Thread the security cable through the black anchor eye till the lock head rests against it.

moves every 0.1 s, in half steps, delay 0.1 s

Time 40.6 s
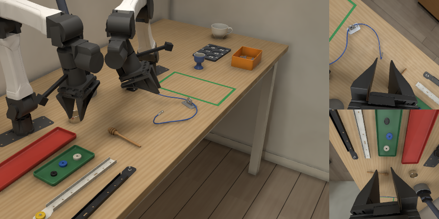C530 R441653498505599517406499534034 L498652547541591498495501400034

done
